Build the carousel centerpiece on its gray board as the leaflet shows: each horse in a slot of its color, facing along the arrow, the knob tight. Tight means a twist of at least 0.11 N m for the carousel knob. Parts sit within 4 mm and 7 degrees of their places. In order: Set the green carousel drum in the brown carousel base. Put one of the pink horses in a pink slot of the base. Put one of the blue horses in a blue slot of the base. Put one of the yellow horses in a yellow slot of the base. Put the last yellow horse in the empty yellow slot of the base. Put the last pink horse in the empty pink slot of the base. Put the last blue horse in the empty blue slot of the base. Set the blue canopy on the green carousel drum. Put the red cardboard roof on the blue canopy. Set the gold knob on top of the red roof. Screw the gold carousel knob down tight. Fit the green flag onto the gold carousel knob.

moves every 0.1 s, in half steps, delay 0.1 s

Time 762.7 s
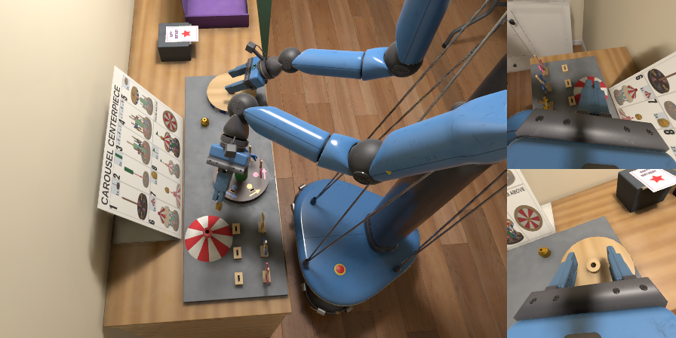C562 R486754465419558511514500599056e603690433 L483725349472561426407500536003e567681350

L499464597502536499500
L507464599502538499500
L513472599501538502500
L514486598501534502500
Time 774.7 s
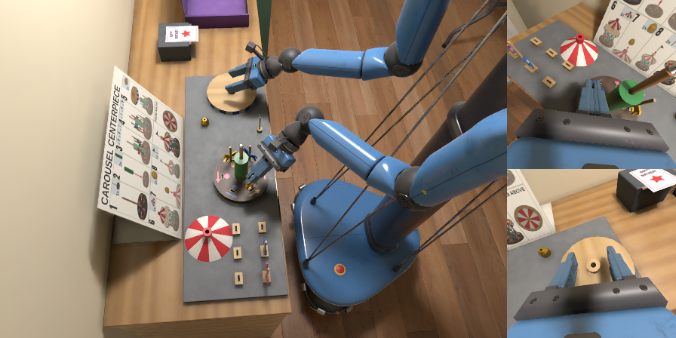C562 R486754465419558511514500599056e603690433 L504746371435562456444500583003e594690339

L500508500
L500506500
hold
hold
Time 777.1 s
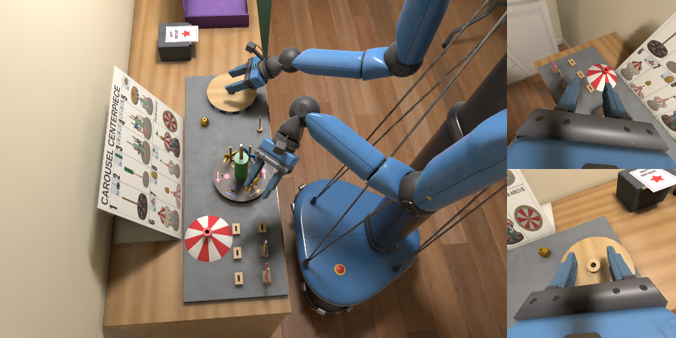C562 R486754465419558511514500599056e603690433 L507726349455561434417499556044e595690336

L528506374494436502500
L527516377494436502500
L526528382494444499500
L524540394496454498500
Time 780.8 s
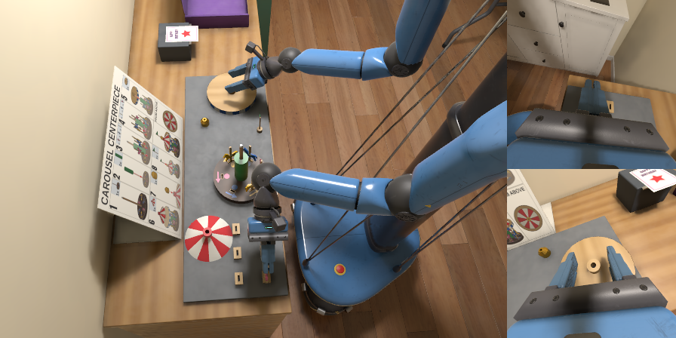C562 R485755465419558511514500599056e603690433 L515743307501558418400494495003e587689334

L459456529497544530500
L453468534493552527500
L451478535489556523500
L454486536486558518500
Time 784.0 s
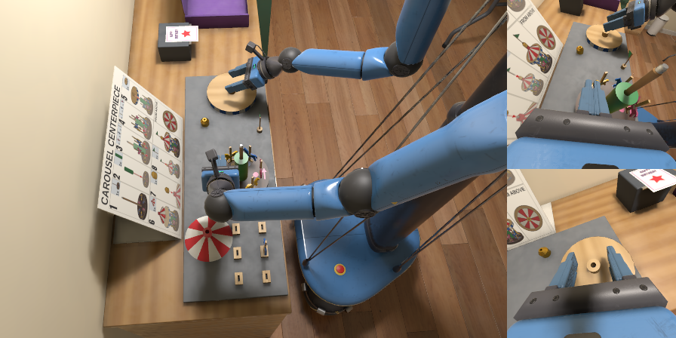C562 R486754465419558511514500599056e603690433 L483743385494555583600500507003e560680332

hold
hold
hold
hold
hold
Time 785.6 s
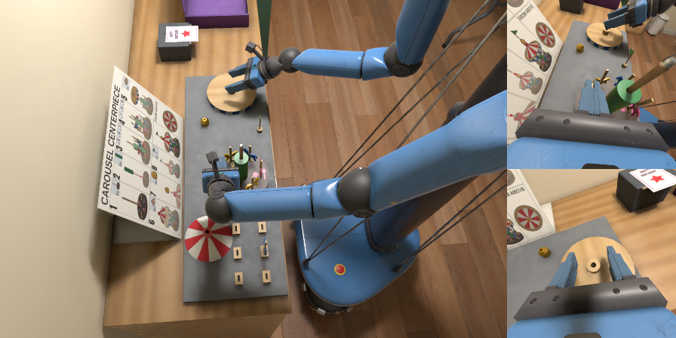C562 R486754465419558511514500599056e603690433 L483745385494555583600500508003e559680332

L500512500
L500518500
L500516500
L500508500
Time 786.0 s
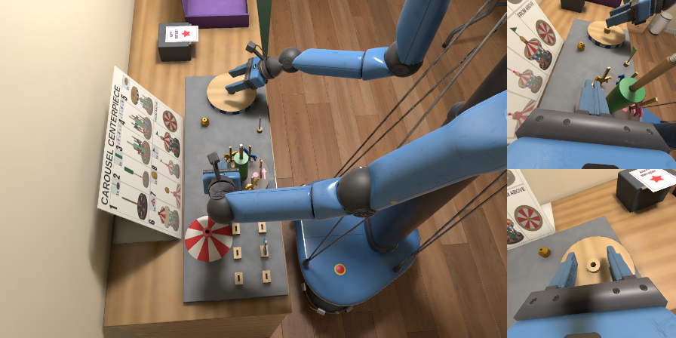C562 R486754465419558511514500599056e603690433 L483747385493556583600501508003e559680332

hold
hold
L502500499500500500513
L500500500
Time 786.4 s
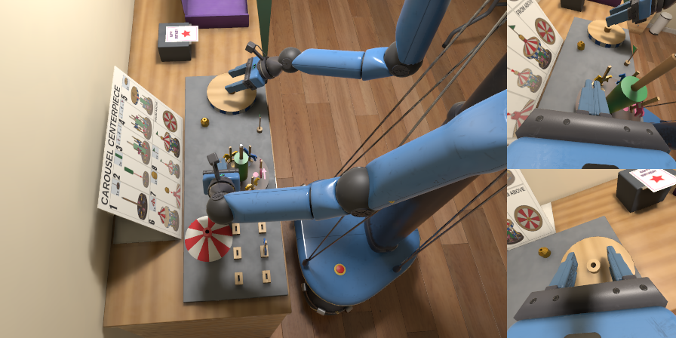C562 R486754465419558511514500599056e603690433 L483748385493556583600500508003e558679332

hold
hold
hold
hold
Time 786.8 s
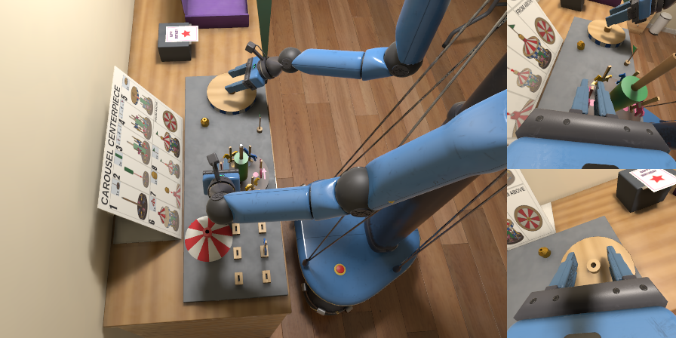C562 R486754465419558511514500599056e603690433 L483748385493556583600500508016e558679332

L502498499
L501494492
L503486480500500500528
L503474463
L505464445
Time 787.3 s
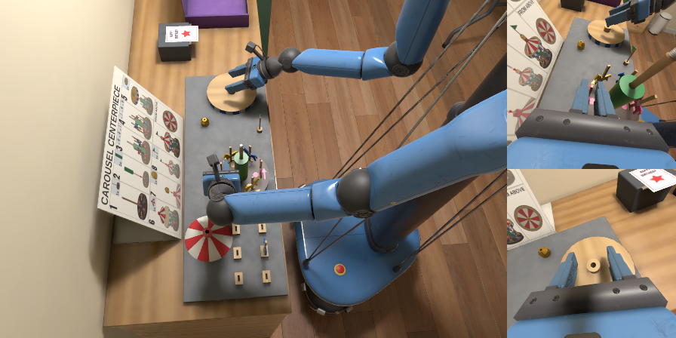C562 R486754465419558511514500599056e603690433 L483746383493556583600500508016e560680331

L512458427
L518452416497502500500
L526454410
L532460408497500500500
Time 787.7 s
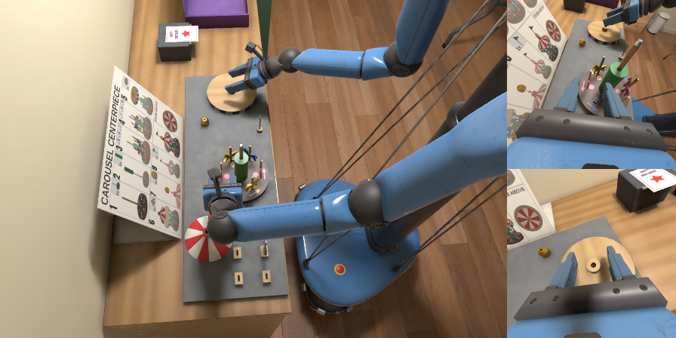C562 R486754465419558511514500599056e603690433 L485737368493557582600500508044e566683326

L543474410494500499500
L554486411
L568502419496502498500
L575516426496502498500
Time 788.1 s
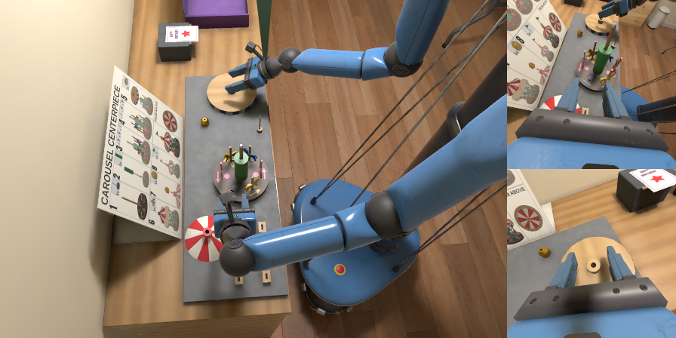C562 R486754465419558511514500599056e603690433 L494731347493559580600500508044e575686321

L575526433497502500500
L571532441
L551534458
L530534476499500498500
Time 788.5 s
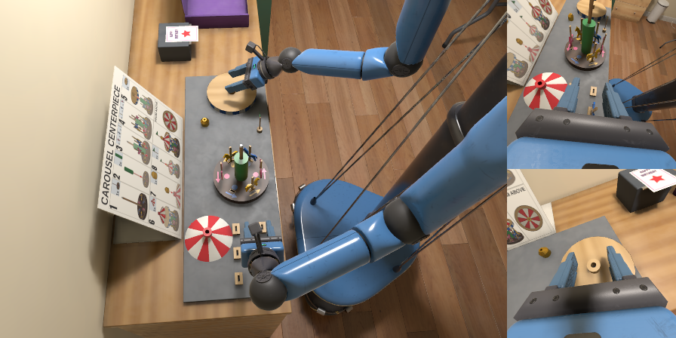C562 R486754465419558511514500599056e603690433 L510736332494561579600500508044e585688321

L513528491
L503520498
L500510500
L502504499
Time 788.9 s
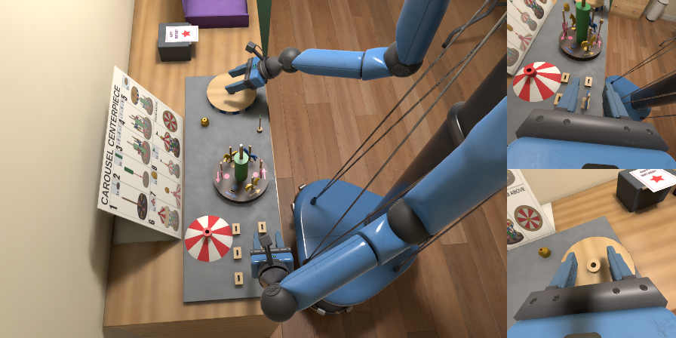C562 R486754465419558511514500599056e603690433 L514742329494561579600500508044e586689320

hold
hold
hold
L498510501
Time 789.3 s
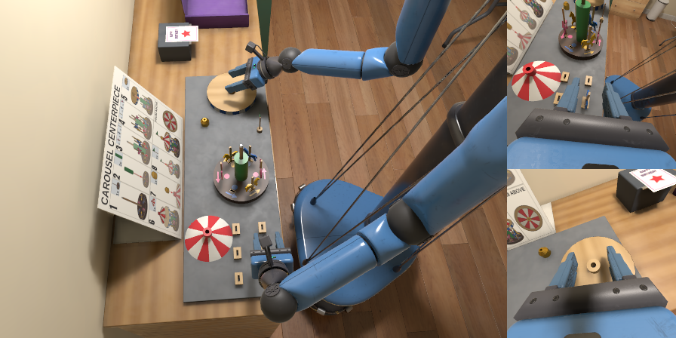C562 R486754465419558511514500599056e603690433 L514742328494561579600500508044e586689320

L498520501498502501472
L500526500
L500528500
L500522500
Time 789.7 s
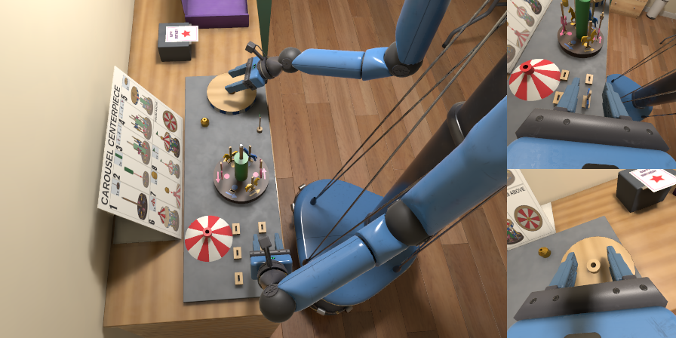C562 R486754465419558511514500599056e603690433 L514746329494562578600500507044e585688320

L500514500
hold
L500502500
L500500500500500500484
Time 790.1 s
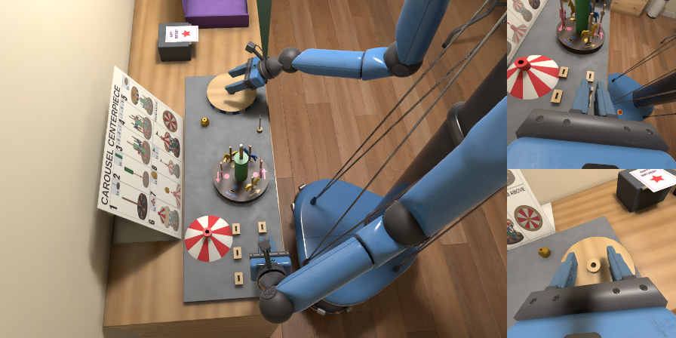C562 R486754465419558511514500599056e603690433 L514749329494562579600500507016e584688319

hold
hold
hold
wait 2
L501488502
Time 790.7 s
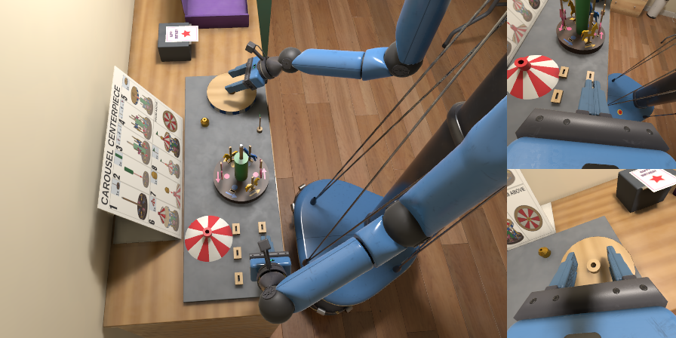C562 R486754465419558511514500599056e603690433 L514750329494562579600500507003e584688319

L501474502500498500500
L497456507500496500500
L490442517500492500500
L478434541500478500500
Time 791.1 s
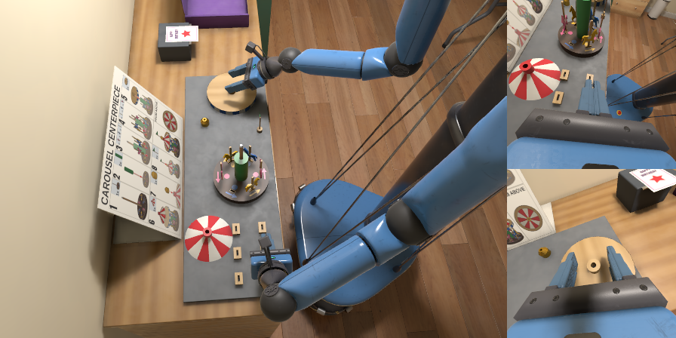C562 R486754465419558511514500599056e603690433 L514744329493562578600500509003e586689320

L462434564502460499500
L454444580503446500500
L449456586501438502500
L449468586501438502500
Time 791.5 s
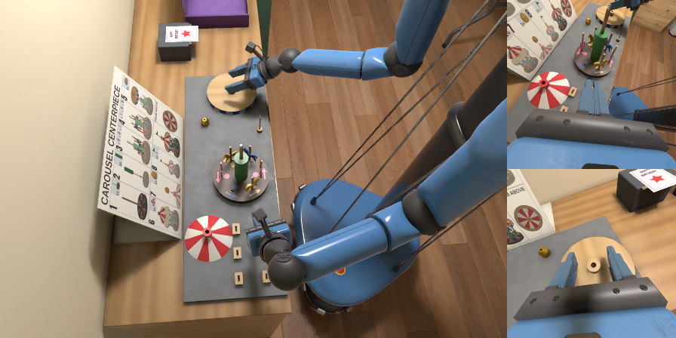C562 R486754465419558511514500599056e603690433 L506731342473562573594500535003e597690327

L451478582501440502500
L454490573501444502500
L460502564501450502500
L467522556501456502500
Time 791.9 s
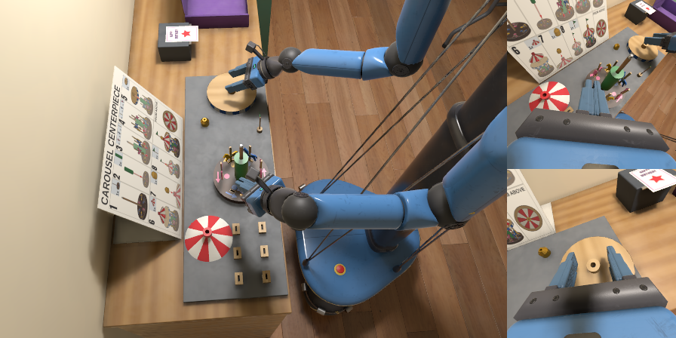C562 R486754465419558511514500599056e603690433 L496726360444563554569500572003e609690329

L472540550501462502500
L480554537501474502500
L488562521500484503500
L496554508498490501500
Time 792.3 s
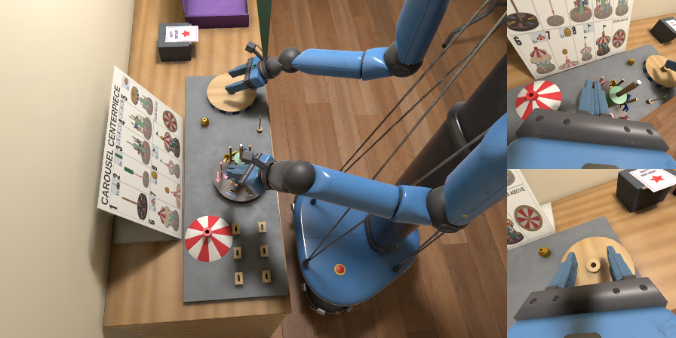C562 R486754465419558511514500599056e603690433 L490734371431562537547500588003e607690328

L500538503
L500522500
L502510499
hold
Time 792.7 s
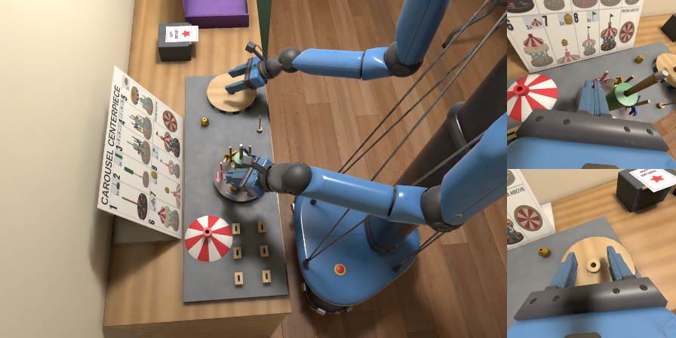C562 R486754465419558511514500599056e603690433 L489743372429562534543500590003e606691328

L500502500
hold
hold
hold
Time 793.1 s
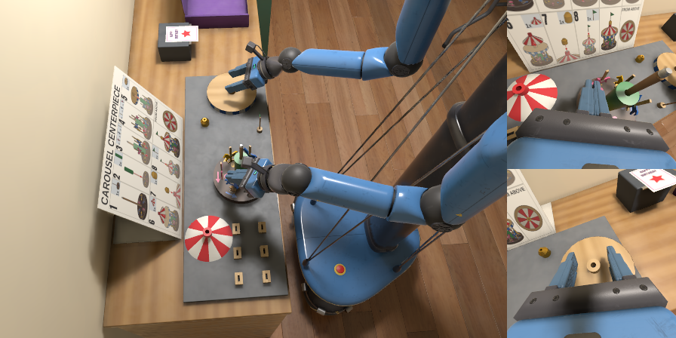C562 R486754465419558511514500599056e603690433 L489743372429562534543500590003e606691328

L500502500
hold
L500504500
L500504500502500499500
L500506500
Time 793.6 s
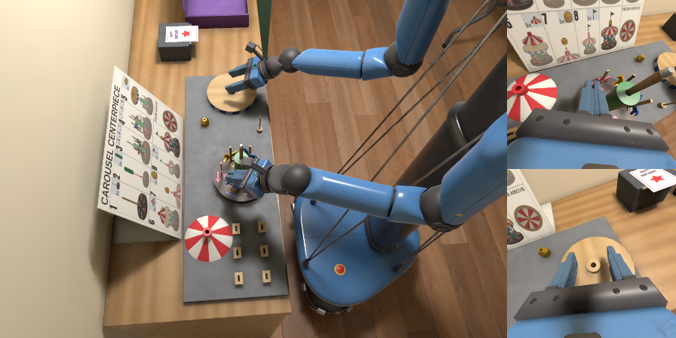C562 R486754465419558511514500599056e603690433 L489744372429562534543500590003e605691328

L500506500
L500506500
L500506500
L500510500
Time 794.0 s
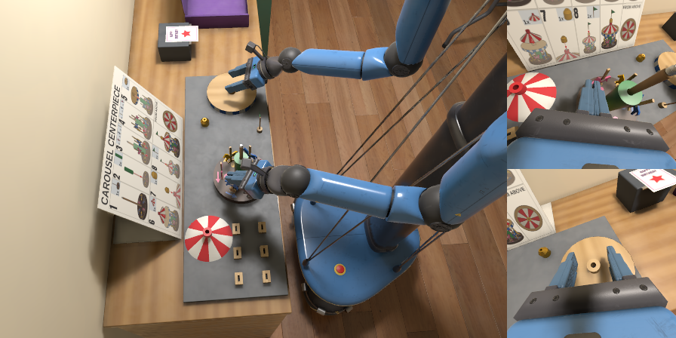C562 R486754465419558511514500599056e603690433 L489745372429562534543500590003e605691329

L502512499
L502510499
hold
L500502500
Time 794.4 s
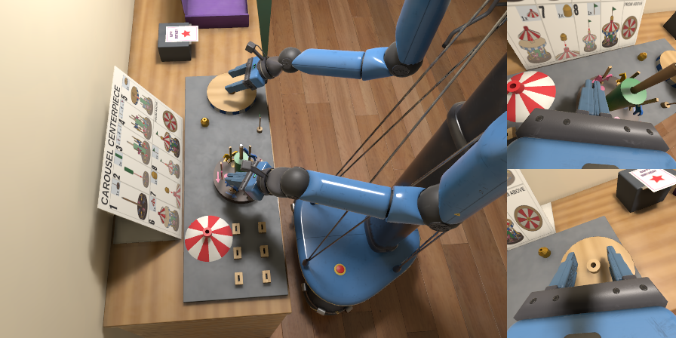C562 R486754465419558511514500599056e603690433 L489747372429562534543500590003e604691329

hold
hold
R500508500 L500500500500500500513
R500518500500500500484
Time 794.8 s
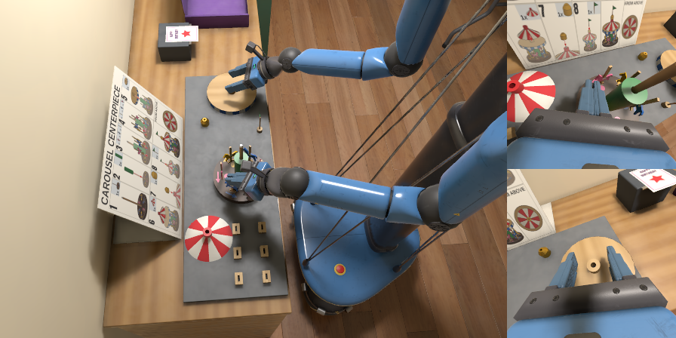C562 R486755465419558511514500599056e603690433 L489748372429562534543500590003e604691329

R500526500
R500528500
R500524500 L500500500
R502516499
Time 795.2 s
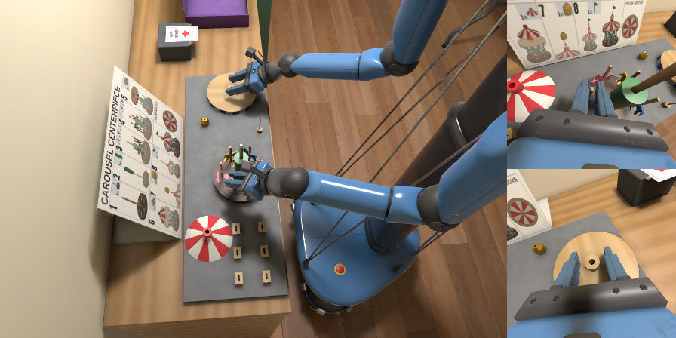C562 R486760465419558511514500599040e601690434 L489748372429562534543500590016e604691329

R500508500
R500502500
hold
R502500499500500500460
hold
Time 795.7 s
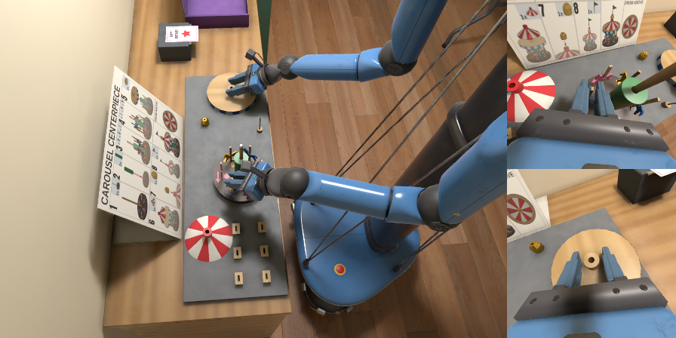C562 R486762465419558511514500599040e600690435 L489748372429562534543500590016e604691329

R500500500
hold
hold
hold
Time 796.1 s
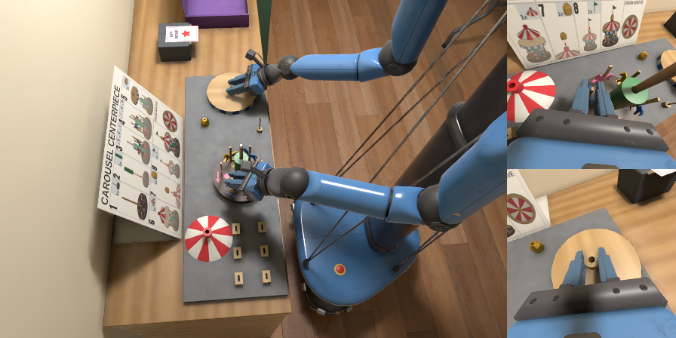C562 R486762465419558511514500599026e600690435 L489748372429562534543500590016e604691329

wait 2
R500488500 L500488500
R499472498 L502474499500500500540
R500446493500496500500 L500456497500502500500
R499422486500492500500 L497438492501504502500
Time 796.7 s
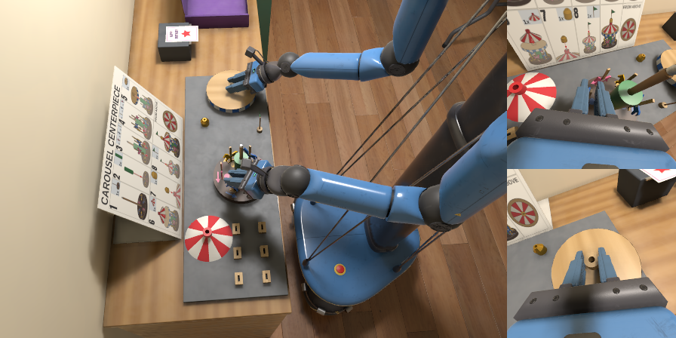C562 R485758465419558511513500599026e601690434 L489744372429562534543500590016e605691328

R495406466500484500500 L490426480500506503500
R489398444500474500500 L483430463501508504500
R483404418500464500500 L473454443502510503500
R481418398500456500500 L465484424502512503500
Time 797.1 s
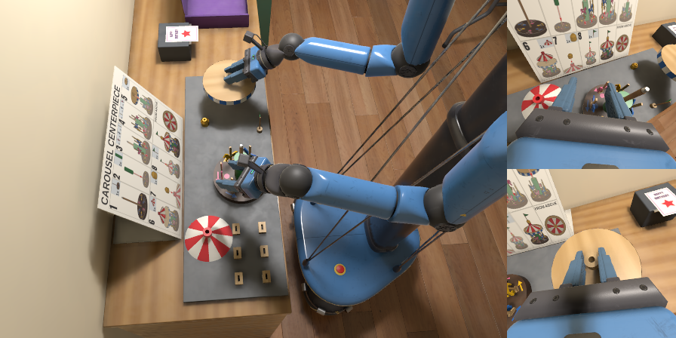C562 R484737455419558499498500600026e607690433 L486729365430560538548500588056e606691328

R482432382498450501500 L461512415504514505500
R485442377498450501500 L461532412504514505500
R496446375498450501500 L463548418502514506500
R509444375498450501500 L469558429501512504500
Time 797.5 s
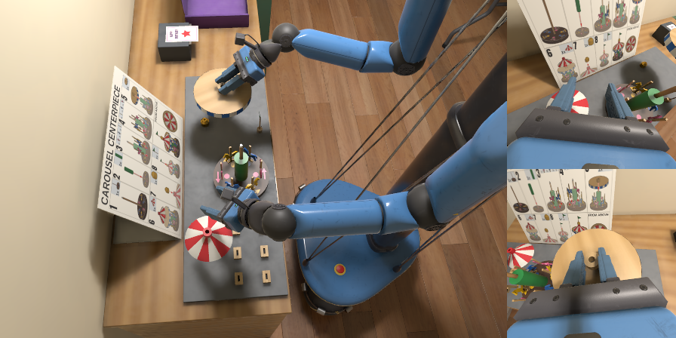C562 R481722430424558471464500593026e605690435 L478733347432557547557499582056e598691329

R524444376498452501500 L480562448500508503500
R534444379500452500500 L489558471
R543448382500454500500 L496546488
R550456388498460501500 L500530497
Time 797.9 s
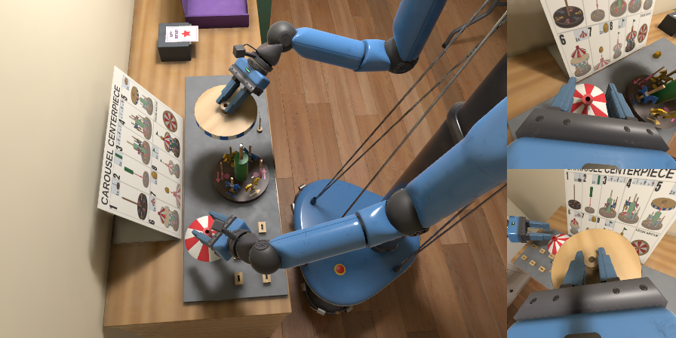C562 R486710403439558446433499575026e601690437 L473746337434555551561500579056e587689325

R547476402497472500500 L503514500
R539498420497482500500 L503506500500500500500
R524522448
R511538475500496500500
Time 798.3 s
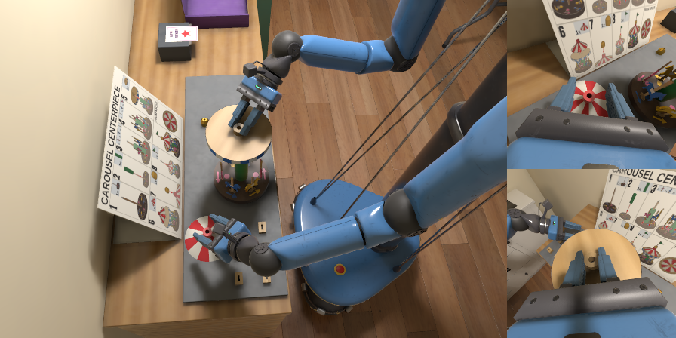C562 R495707384450558436421500561026e601690438 L474749337434555551561500579056e585689325

R505538489
R500528497
R500516500
R501506502
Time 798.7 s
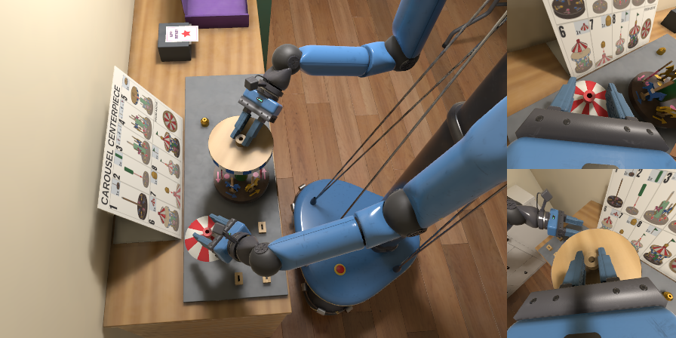C562 R496714382451558435420500560026e602690439 L473749337434555551561500579056e585689325

R502502499 L500498500
hold
R500500500
hold
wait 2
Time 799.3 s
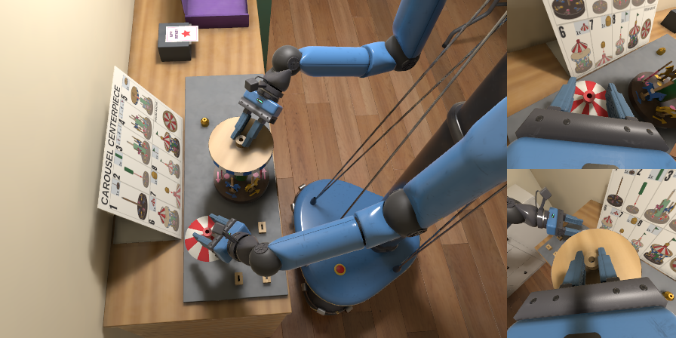C562 R496715382451558435420500560026e602690439 L473749337434555551561500579056e585689325

R500502500
R503504500
R503506500
R501508502497498500500
R500510500
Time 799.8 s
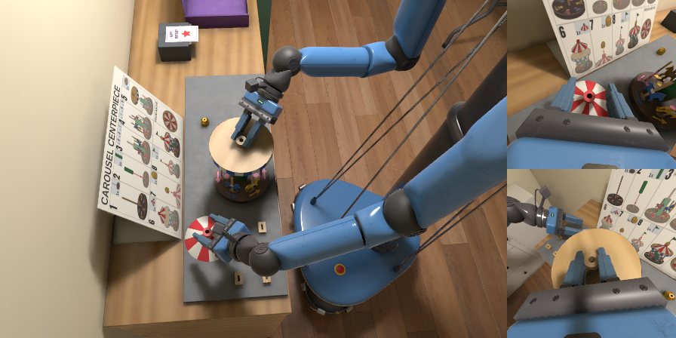C562 R496716382451558435420500560026e602690439 L473749337434555551561500579056e585689325

R500510500500500500500
R500510500
R500510500
R500508500
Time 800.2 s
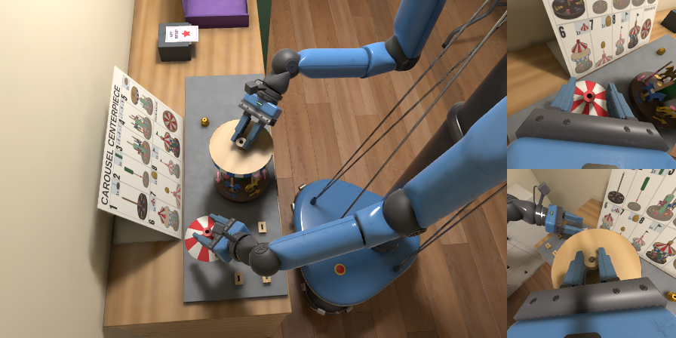C562 R496718382451558434420500560026e602690439 L473749337434555551561500579056e585689325

R502504499
hold
hold
R500500500
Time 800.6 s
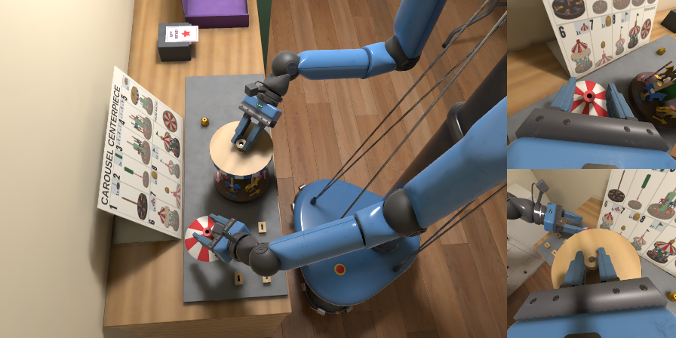C562 R496720382451558434420500560026e603690439 L473749337434555551561500579056e585689325

hold
R500502500
R501510502
R501522502
R500538500
R500548500
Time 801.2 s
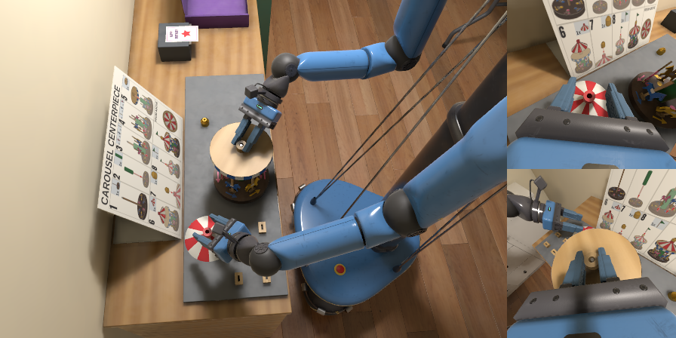C562 R496722382451558434420500560026e603690439 L473749337434555551561500579056e585689325

R500544500
R500534500
R500520500
R501510502500500500516
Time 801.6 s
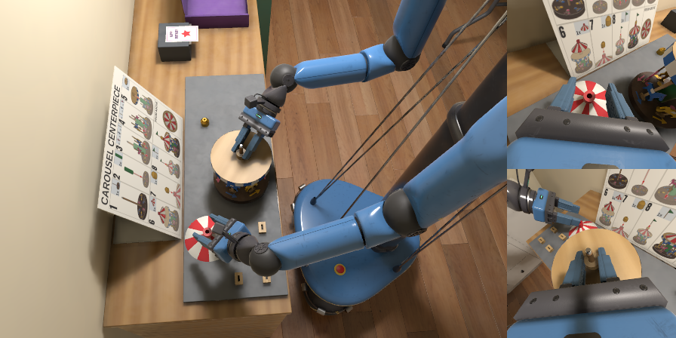C562 R496732382451558434420500560026e602690439 L473749337434555551561500579056e585689325

R501506502
hold
hold
hold
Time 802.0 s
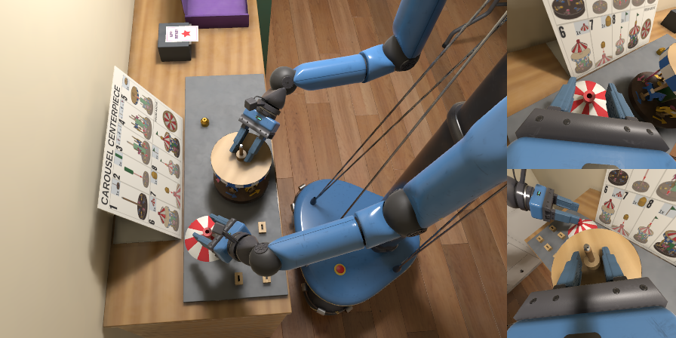C562 R496734382451558434420500560042e602690439 L473749337434555551561500579056e585689325

hold
L500508500
L501518502500500500482
L500526503
L498528501
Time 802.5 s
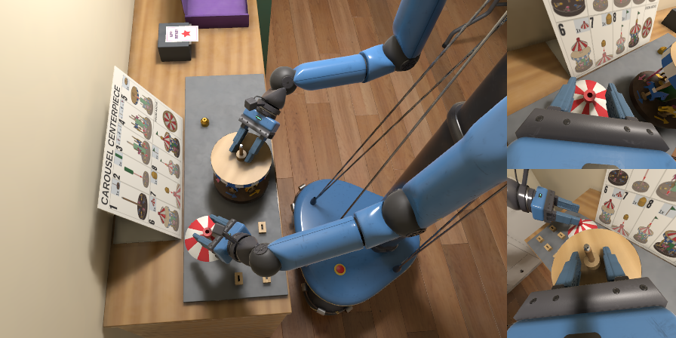C562 R496734382451558434420500560042e602690439 L473751337434555551561500579056e584689325

L500522500
L502516499
L500508500
L500502500
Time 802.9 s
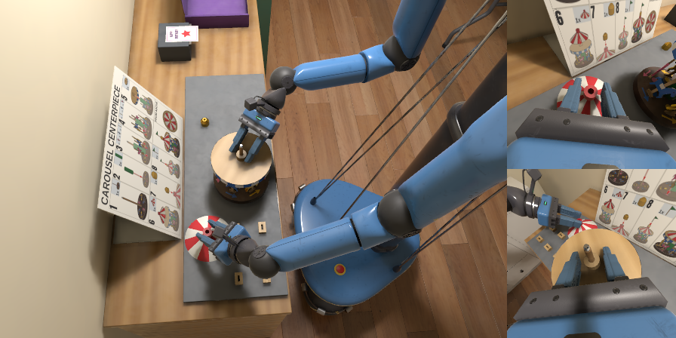C562 R496734382451558434420500560042e602690439 L473756337434555551561500579038e582688324

hold
L500498500500500500462
L500500500
hold
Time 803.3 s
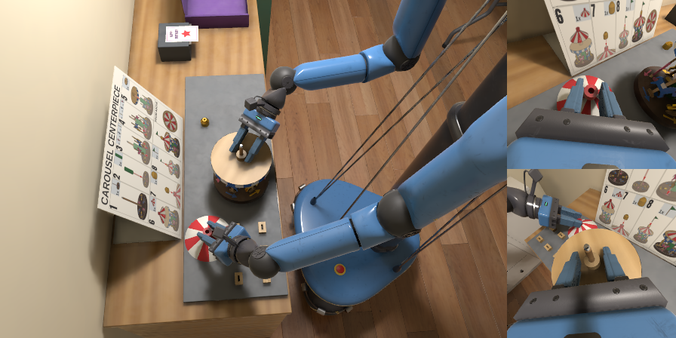C562 R496734382451558434420500560042e602690439 L473756337434555551561500579025e581688324

hold
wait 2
R505494506 L500490500
R512486516500500500514 L500478500
R520474535500502500500 L501460502
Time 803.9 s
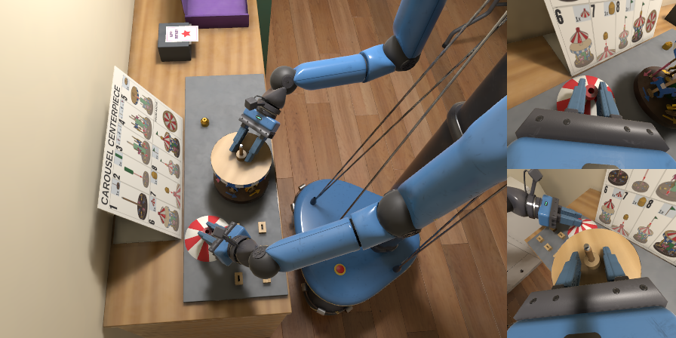C562 R496733383451558434420500560042e603690439 L473756337434555551561500579024e582688324

R523466552500506500500 L502440503
R513468572500512500500 L499420506
R495478585498518501500 L498408511
R466498589498526501500 L491402519
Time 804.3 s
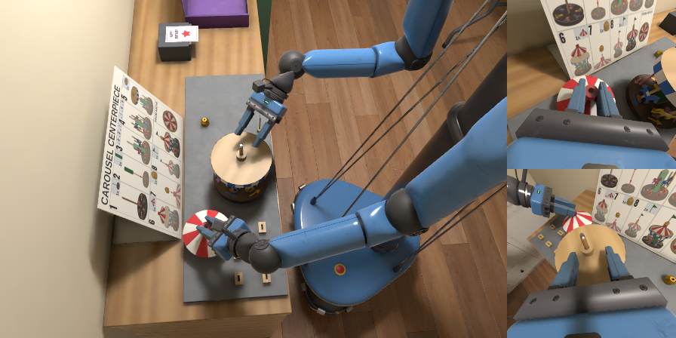C562 R500727394448558437423500564056e610689438 L473743338434555551561500579024e587689326

R440520588500532500500 L488406528
R422536581500534500500 L482412543
R417544572501534502500 L478422558
R418550567500536503500 L475434572
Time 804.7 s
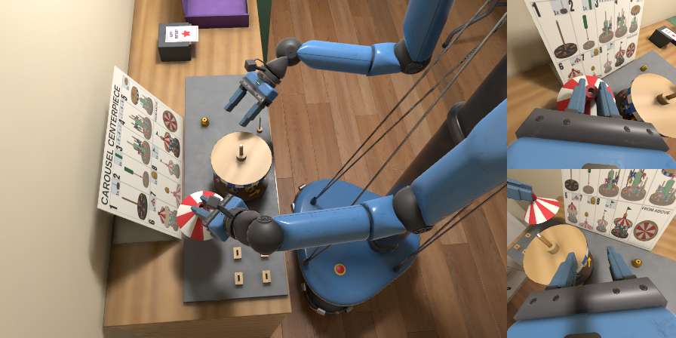C562 R489730413435557449438501579056e607690436 L471722344434555551561500579024e589690327

R421554565500536503500 L476448584
R424562559501532502500 L487456588
R433568554500528500500 L504456588
R450568541500520500500 L529458581
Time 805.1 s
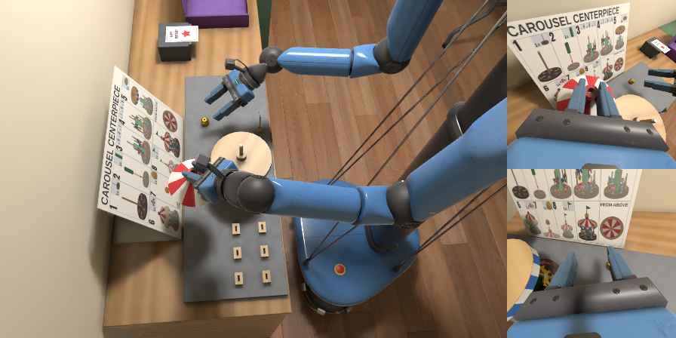C562 R472742427424555466460500592056e594691437 L467710362434555551561500579024e585689330

R469564525501510502500 L553458570
R487550512 L573460556
R498532504502502499500 L584466545
R502514499 L586482537
